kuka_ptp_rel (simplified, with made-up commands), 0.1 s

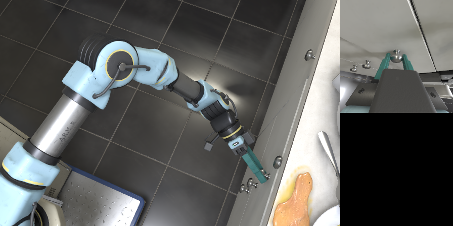R joints 7 72 -36 89 -51 46 84, 543 -625 40, -45 -82 -37, -64 0 77, 34. Torso joints 473. Camera 282 -457 990, 33 15 -93, 40 -92 0

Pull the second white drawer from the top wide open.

PTP_REL {A1 -1.08, A2 -0.31, A3 0.07, A4 1.06, A5 0.26, A6 0.17, A7 0.57}
GRIP(0.5)
